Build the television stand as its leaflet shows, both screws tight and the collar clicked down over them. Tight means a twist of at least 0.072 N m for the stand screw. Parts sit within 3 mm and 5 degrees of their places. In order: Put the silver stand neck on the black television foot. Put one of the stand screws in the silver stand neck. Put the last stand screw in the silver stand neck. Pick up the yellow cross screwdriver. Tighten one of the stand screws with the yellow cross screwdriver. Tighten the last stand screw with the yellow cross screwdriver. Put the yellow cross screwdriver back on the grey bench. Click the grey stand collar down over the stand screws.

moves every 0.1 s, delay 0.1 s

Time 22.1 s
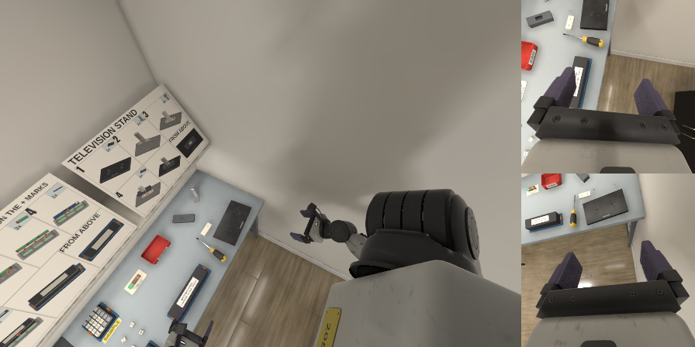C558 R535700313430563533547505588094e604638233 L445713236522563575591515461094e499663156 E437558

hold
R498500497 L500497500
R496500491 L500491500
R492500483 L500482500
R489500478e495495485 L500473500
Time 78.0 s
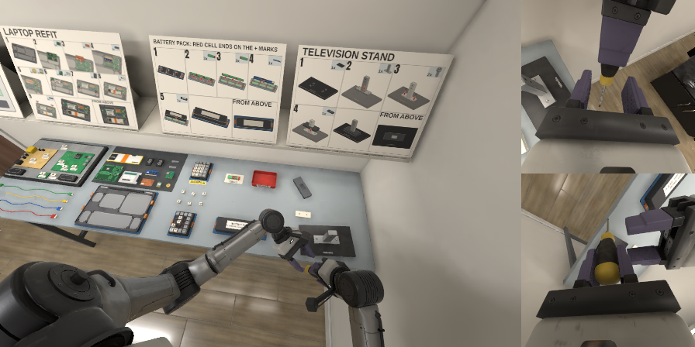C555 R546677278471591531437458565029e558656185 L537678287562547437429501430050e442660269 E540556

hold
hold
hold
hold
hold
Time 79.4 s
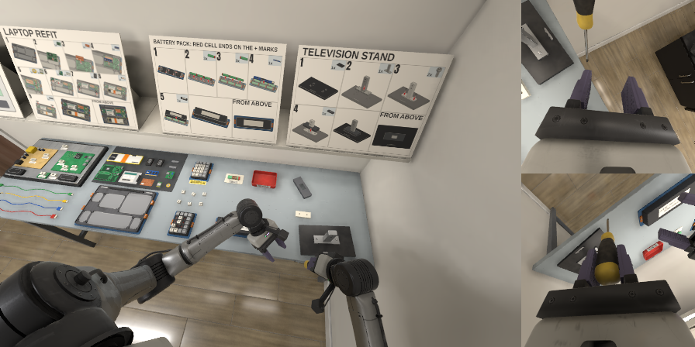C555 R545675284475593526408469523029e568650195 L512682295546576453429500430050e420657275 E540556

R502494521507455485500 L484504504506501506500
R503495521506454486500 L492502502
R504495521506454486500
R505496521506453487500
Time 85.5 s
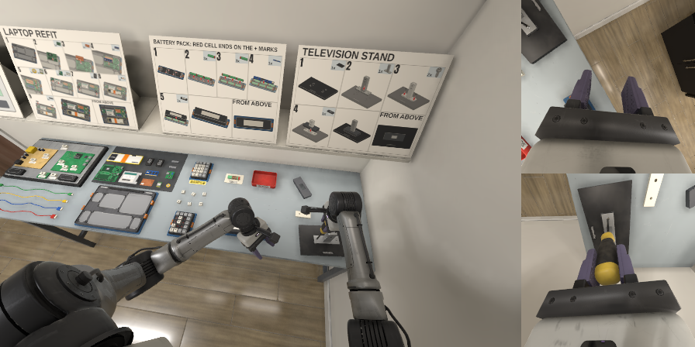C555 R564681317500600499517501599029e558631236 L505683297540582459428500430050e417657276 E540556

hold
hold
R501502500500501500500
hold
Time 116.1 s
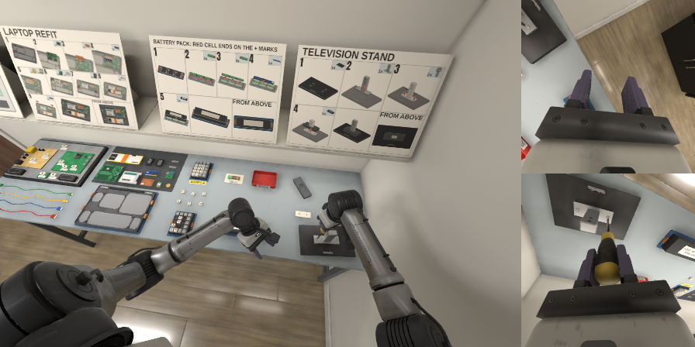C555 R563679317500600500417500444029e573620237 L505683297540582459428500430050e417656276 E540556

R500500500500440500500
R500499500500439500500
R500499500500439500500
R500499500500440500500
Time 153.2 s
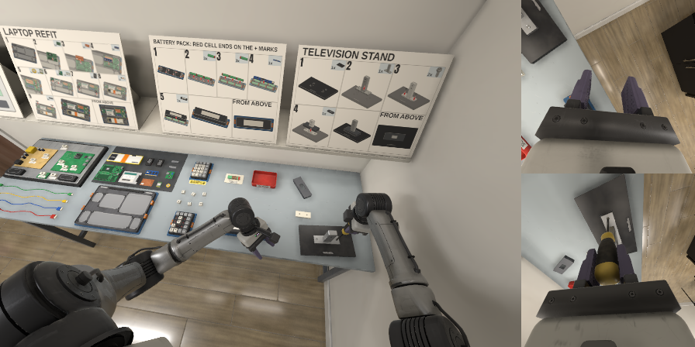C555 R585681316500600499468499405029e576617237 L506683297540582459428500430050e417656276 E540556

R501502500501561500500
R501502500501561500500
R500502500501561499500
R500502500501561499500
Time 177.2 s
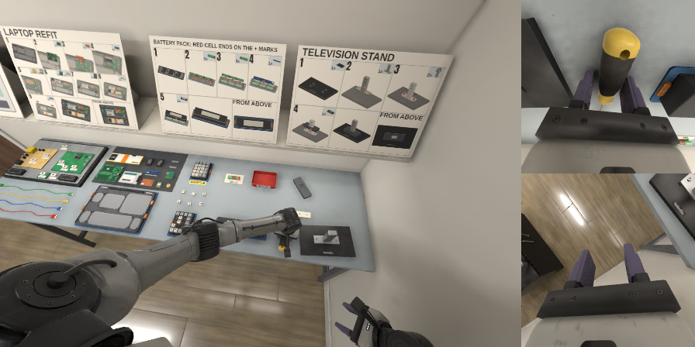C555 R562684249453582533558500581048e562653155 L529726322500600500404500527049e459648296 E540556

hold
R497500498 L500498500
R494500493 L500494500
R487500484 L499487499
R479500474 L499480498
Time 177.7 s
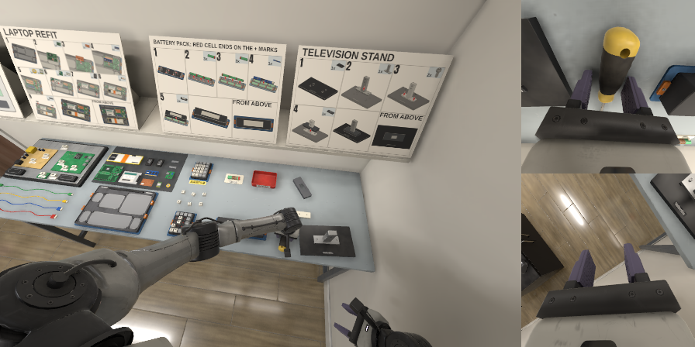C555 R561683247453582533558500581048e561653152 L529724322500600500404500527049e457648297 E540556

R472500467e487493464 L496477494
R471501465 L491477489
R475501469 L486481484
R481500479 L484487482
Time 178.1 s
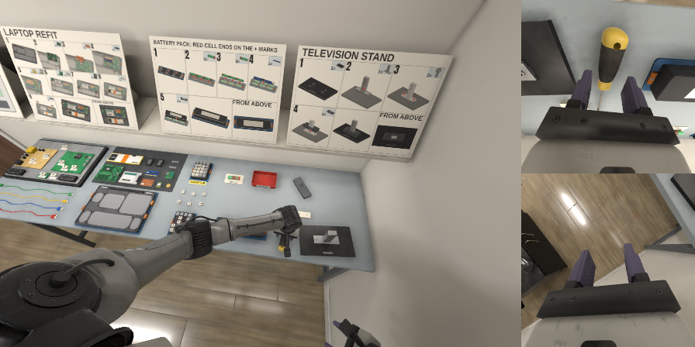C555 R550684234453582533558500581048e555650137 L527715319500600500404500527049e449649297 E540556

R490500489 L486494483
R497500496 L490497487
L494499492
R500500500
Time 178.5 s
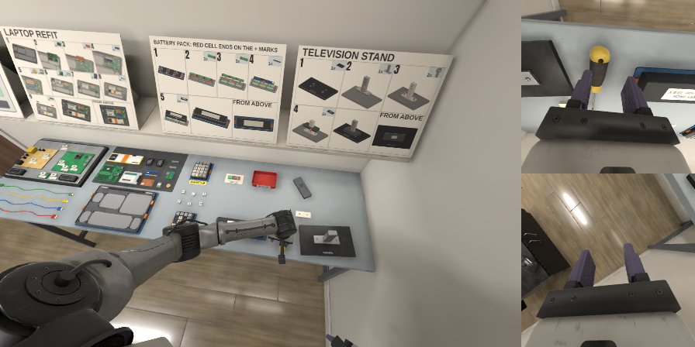C555 R546684230453582533558500581048e553649134 L522712313500600500404500527049e443650296 E540556

hold
hold
hold
B501499497
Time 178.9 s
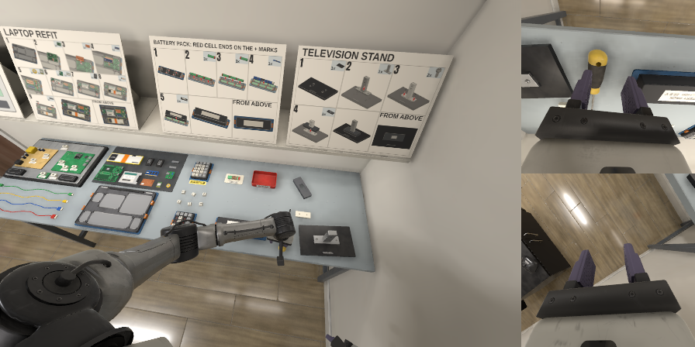C555 R546684230453582533558500581048e553649134 L521712313500600500404500527049e443650296 E540556

B502497487
B504494473
B506492458
B508489445
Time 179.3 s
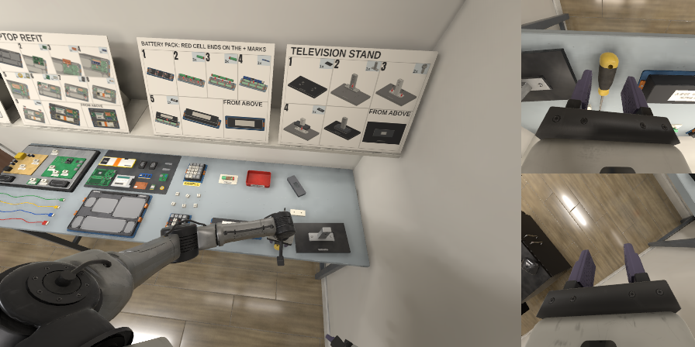C556 R546686227454582534560500580048e550651132 L523714311500600500404500530049e445652296 E540556

L501500500 B509486435
B511485428
B513485423
B514486422
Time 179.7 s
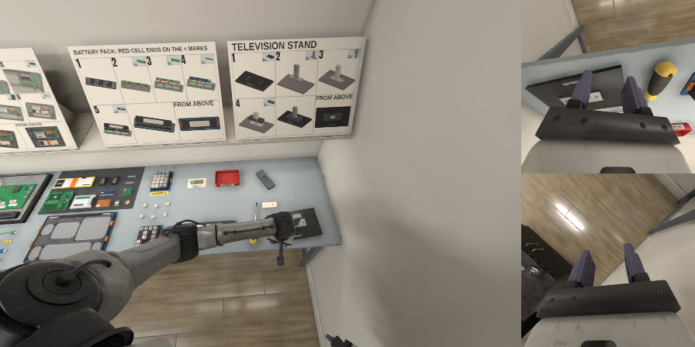C556 R548687227454582534559500580048e555652134 L525715311500600500404500529049e443653294 E540556

B514487424
B514489429
B513491437
B511492447
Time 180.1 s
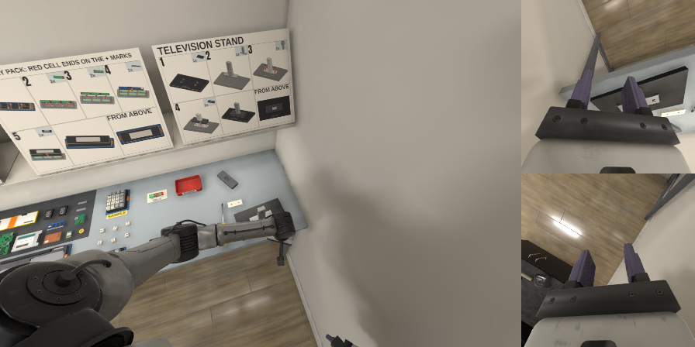C556 R548685225454582535560500580048e552650129 L526713308500600500405500530049e447651293 E540556

B508494460
B506497474
B503499489
hold
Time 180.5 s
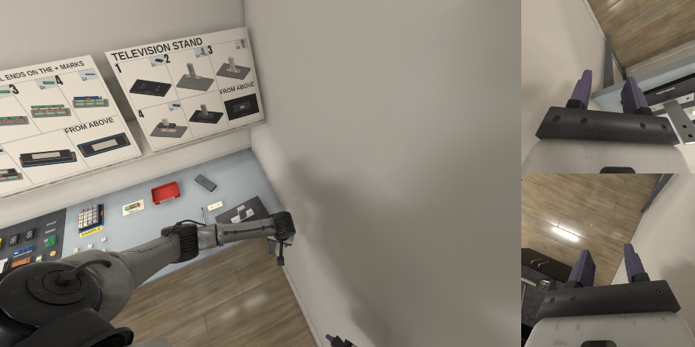C556 R546685228453582533557500582048e554650133 L521713311500600500403500526049e442652293 E540556

hold
hold
hold
hold
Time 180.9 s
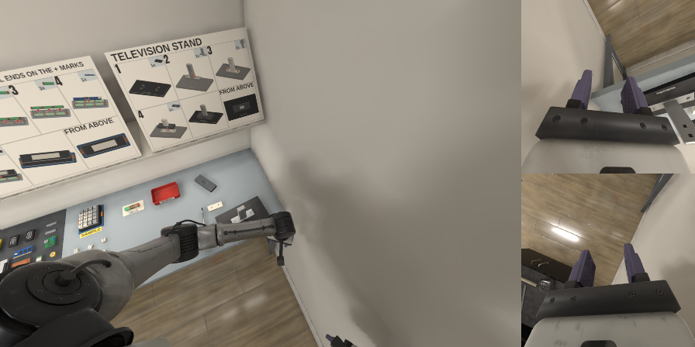C556 R546685228453582533557500582048e554650133 L520713311500600500403500526049e442652293 E540556

hold
L494498499500502501500
L487496498501505501500
L476493496502510503500
L466491494502514504500
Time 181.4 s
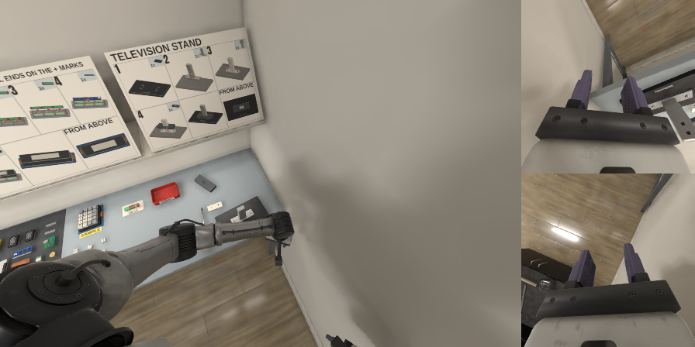C556 R546685228453582533557500582048e554650133 L516712311499600501405499530049e437651294 E540556

L455489495503519506500
L447488498503522507515
L444487502503524508500
L444488506502525509500
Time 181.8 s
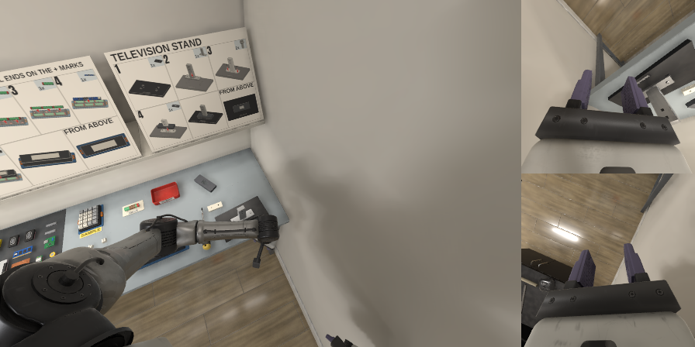C556 R546685228452582533557500582048e554650133 L497707309491599506417489555049e419646299 E540556

L445490511502525510500
L445492517501525511500
L447493522500526511500
L450495527500526511500
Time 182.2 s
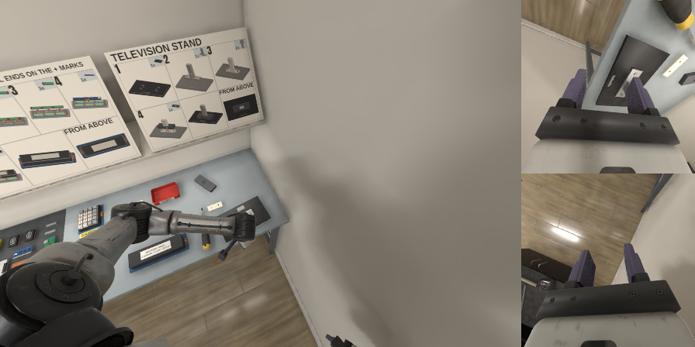C556 R546685228452582533557500582048e554650133 L475703314481597514444478580064e403635306 E540556

L453497532500526512500e476468518
L455499536499526513500
L460500541498525514500
L464503544497525514500
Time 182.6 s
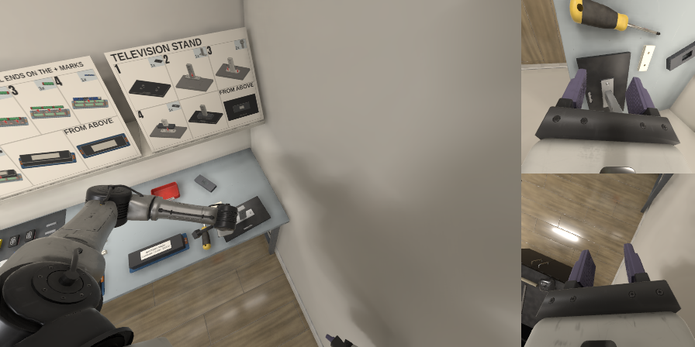C556 R546685228453582533557500582048e554650133 L456702328472593522481472594064e395623312 E540556

L469505547497524514500
L472507549496523514500
L478508552496523514500
L483509553496522514500
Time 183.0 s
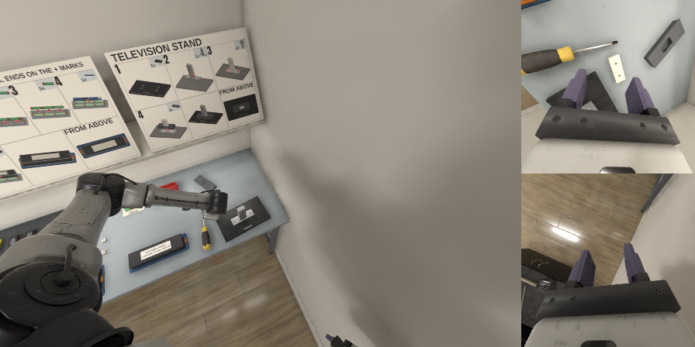C556 R546685228453582533557500582048e554650133 L443705347462588528519478596064e396619316 E540556

L489511553495521514500
L494512553495520514500
L498512549496518513500
L500510541496515511500
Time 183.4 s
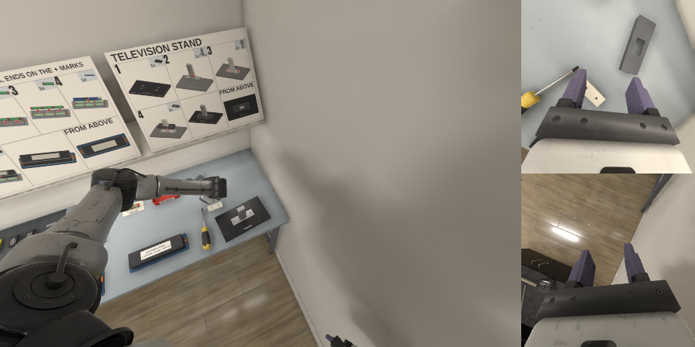C556 R546685228453582533557500582048e554650133 L438709366455583534546489588064e403620319 E540556

L501508529497510507500
L502505519498506504500
L502503508500503502500
hold
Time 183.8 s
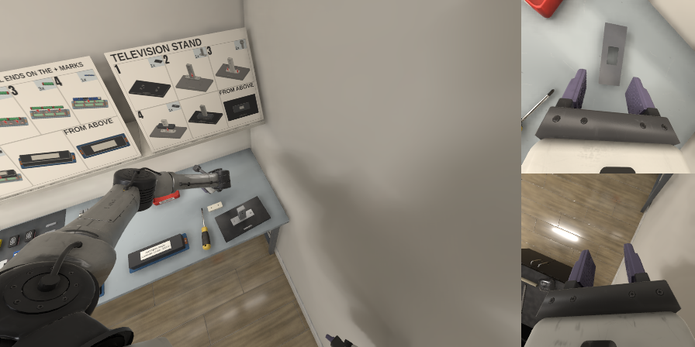C556 R546685228453582533557500582048e554650133 L438712380451579537561500580064e414624321 E540556

hold
L500500500500500500500
hold
hold
L498504502500499500500
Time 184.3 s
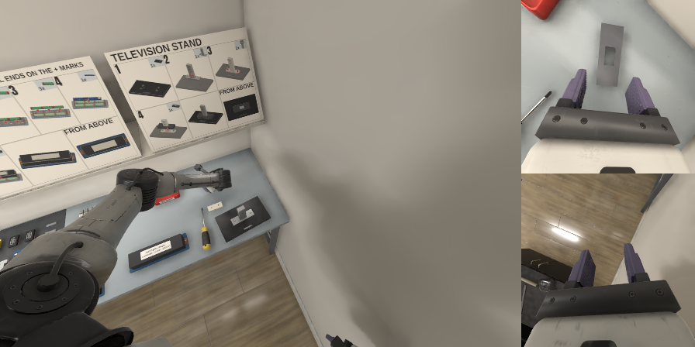C556 R546685228453582533557500582048e554650133 L439712380451578538561500579064e415624321 E540556

L495508504
L492515508500498500500
L489520510500497500500
L488521511
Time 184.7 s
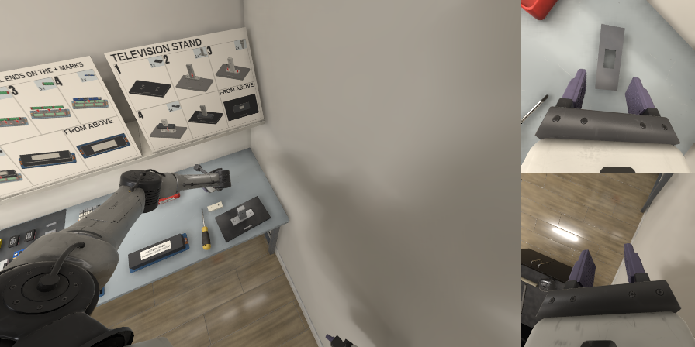C556 R546685228453582533557500582048e554650133 L436717383450578537559500581064e420627320 E540556

L488519509500499500500
L491514507
L495508504
L498503502
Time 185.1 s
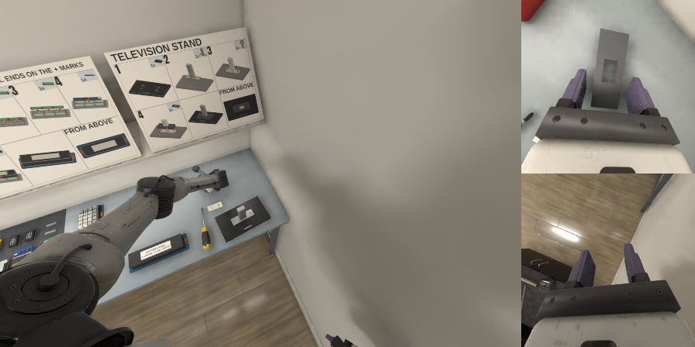C556 R546685228453582533557500582048e554650133 L432724386449578536558500582064e427631318 E540556

hold
hold
L501500499500500500460
L501500500500500500460
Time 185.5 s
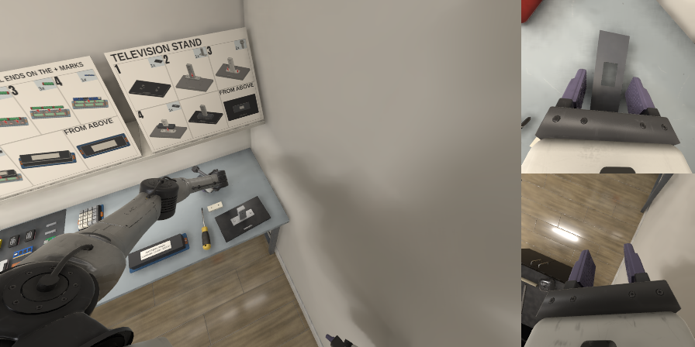C556 R546685228453582533557500582048e554650133 L432724386449578536558500582064e427631318 E540556

L500500500500500500460
hold
L500500500500500500460
L500500500500500500460
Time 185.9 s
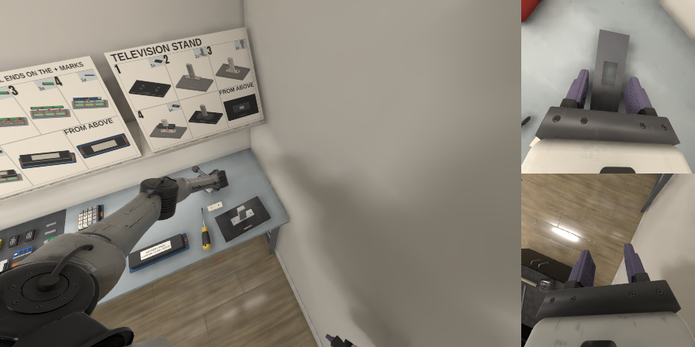C556 R546685228453582533557500582048e554650133 L432724386449578536558500582048e427631318 E540556

L500500500500500500460
L500500500500500500490
L500500500500500500490
L500500500500500500490
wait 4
L500496500
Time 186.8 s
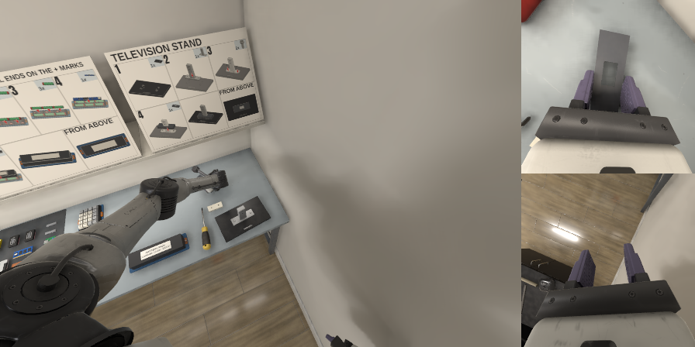C556 R546685228453582533557500582048e554650133 L432724386449578536558500582043e427631318 E540556

L501492499
L502484495498503499500
L505478488496506499500
L508471479494511498500e455473509
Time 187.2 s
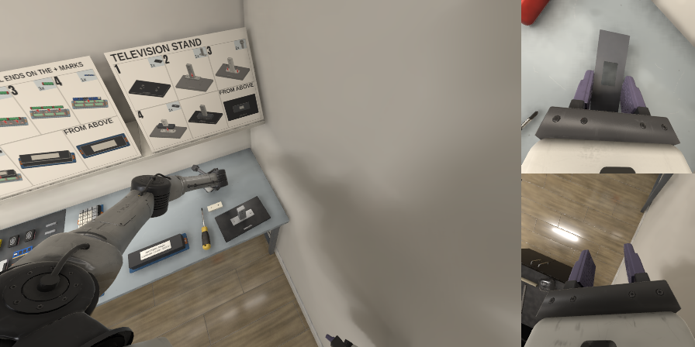C556 R546685228453582533557500582048e554650133 L433718384452580536561501579043e418627320 E540556

L513468471492515497500
L517467464491519496500
L520467460490522496500
L522469459490525495500
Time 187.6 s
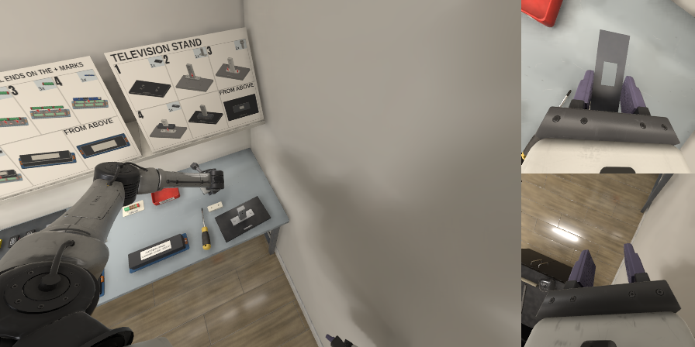C556 R546685228452582533557500582048e554650133 L439705370465586538579506561043e400614322 E540556

L524469458490527495500
L526471459491530495500
L528473460493532494500
L529476462495534494500
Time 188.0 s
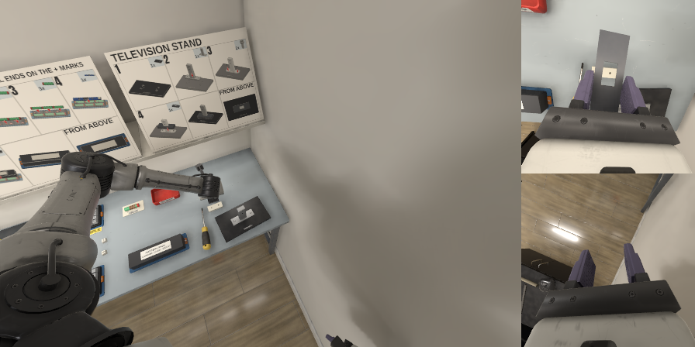C556 R546685228452582533557500582048e554650133 L450693354487592537597505523043e390605321 E540556

L529479465497535494500
L530484470499536493500
L530489475502535493500
L528494481504535493500
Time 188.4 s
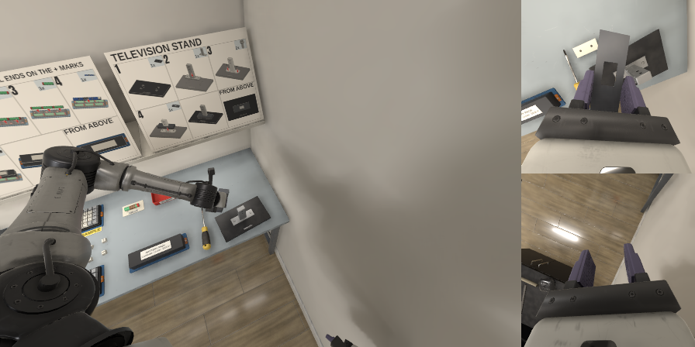C556 R546685228453582533557500582048e554650133 L462686341513592536596496474043e386600321 E540556

L527499487506535493500
L525505494509535493500
L523510499511533492500
L518514503511529493500
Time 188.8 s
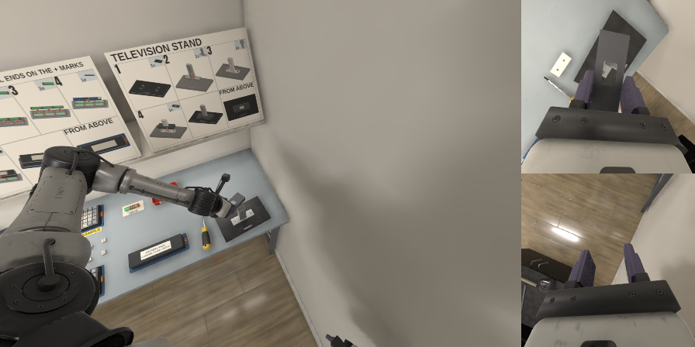C556 R546685228453582533557500582048e554650133 L472687338539586534572494431043e387602320 E540556

L514514506511524494500
L509512507509517495500
L506508505505511497500
L503504503
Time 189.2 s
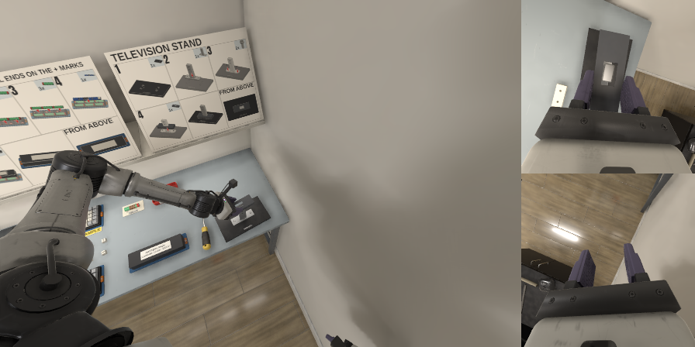C556 R546685228453582533557500582048e554650133 L476692340553579531551499414043e388605320 E540556

L501501502501502500500
hold
hold
hold
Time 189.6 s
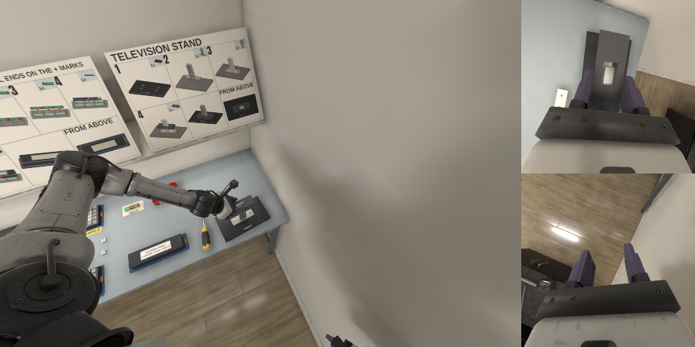C556 R546685228453582533557500582048e554650133 L477693340554578531550500413043e389605320 E540556

hold
L500502500
L500505499
L501510499
L501513498500499499500
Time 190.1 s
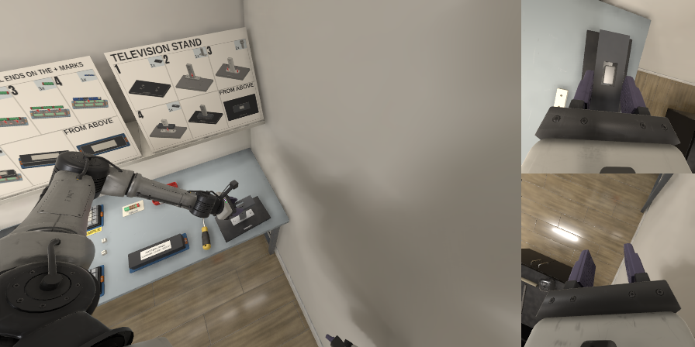C556 R546685228453582533557500582048e554650133 L477695340554579531550500413043e389606320 E540556

L501512498
L499508498
L500504500
hold
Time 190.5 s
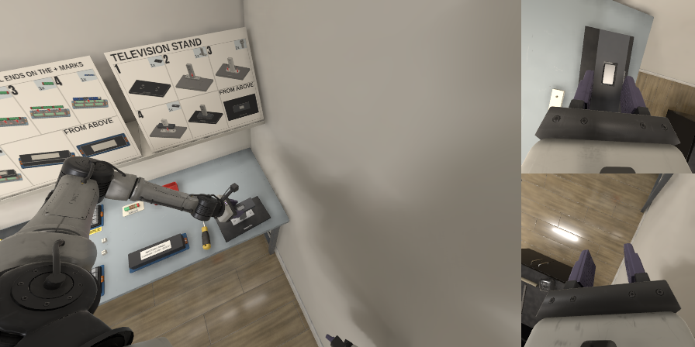C556 R546685228453582533557500582048e554650133 L477698340554578531550500414043e390609319 E540556

hold
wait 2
L500501500500501500500
L500502499
L500504499500501501500
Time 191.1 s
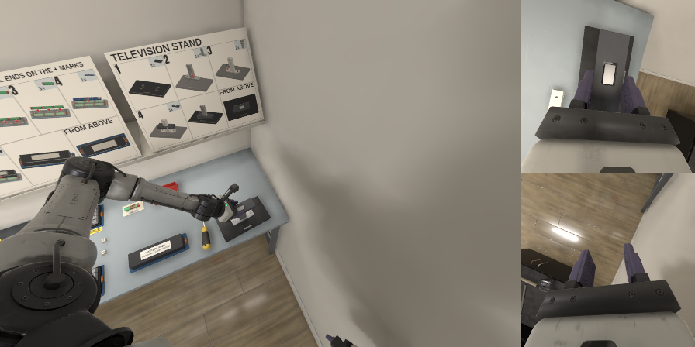C556 R546685228453582533557500582048e554650133 L477699340555578531550500413043e390609319 E540556

L499505500
L500504500
L500504500
hold
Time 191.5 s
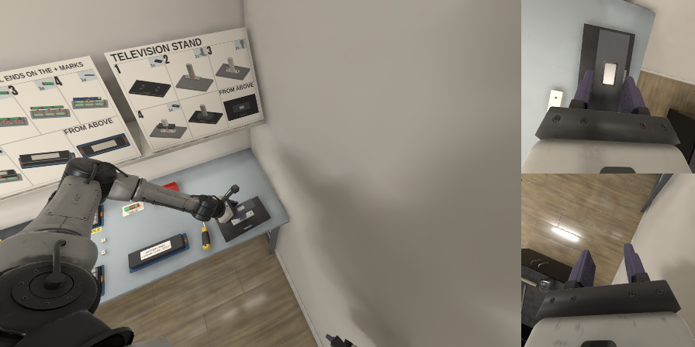C556 R546685228453582533557500582048e554650133 L477700340554578530549500413043e391610319 E540556

hold
hold
L499511500
L499523500
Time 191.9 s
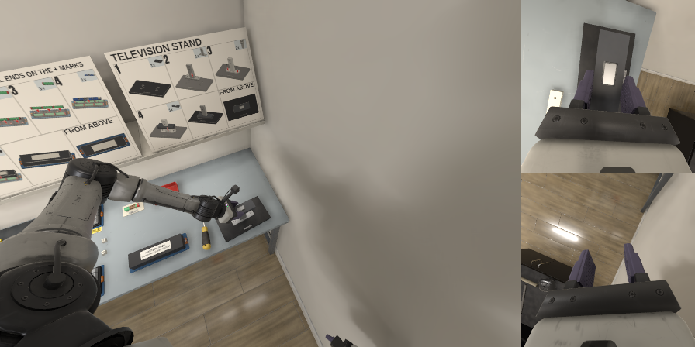C556 R546685228453582533557500582048e554650133 L477702340554579530549500413043e391611319 E540556

L500533499
L500536500
L500533500
L500526500
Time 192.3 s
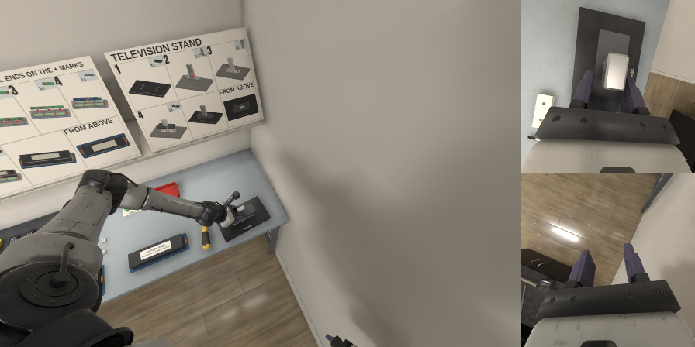C556 R546685228453582533557500582048e554650133 L477716340554578530549500413043e396621315 E540556

L500516500501499500500
L500508500501498500500
L499503500500499500500
L499500500500501500500
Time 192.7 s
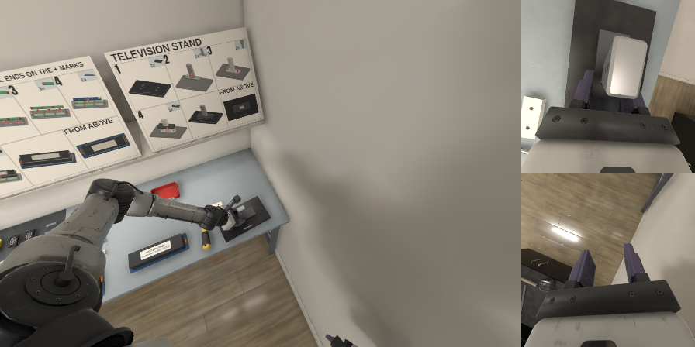C556 R546685228453582533557500582048e554650133 L477721340554578532550500413043e397625313 E540556

L500500500500502500500
L500500500500502500500
hold
L500500500500500500500
L500502500
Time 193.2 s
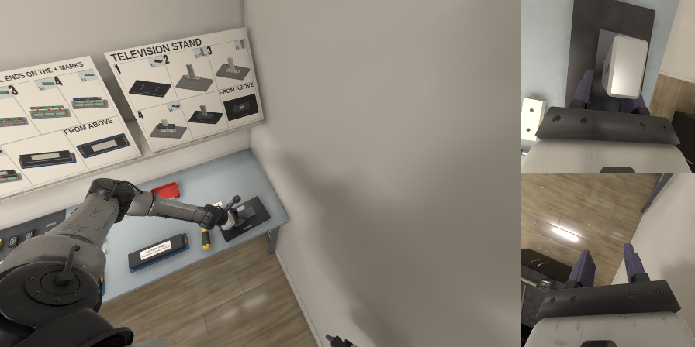C556 R546685228453582533557500582048e554650133 L477721340554578531549500413043e398624313 E540556

L500504500
L500504500
hold
L500502500
L500500500
hold
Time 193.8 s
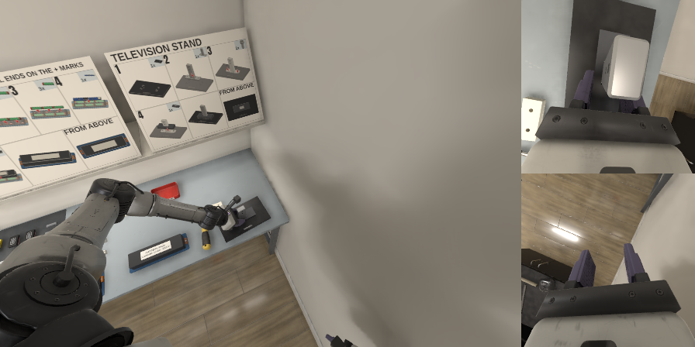C556 R546685228453582533557500582048e554650133 L477721340554578530549500413043e398625313 E540556

hold
L500500500500499500517
hold
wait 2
L500500500500500500500
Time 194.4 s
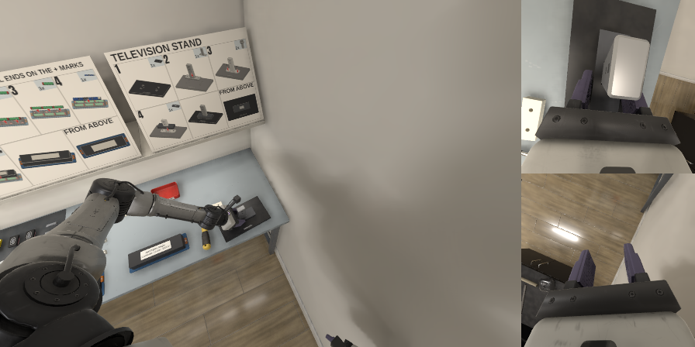C556 R546685228453582533557500582048e554650133 L477721340554578531549500413057e398625313 E540556

hold
L500499500
L498496499
L495493497
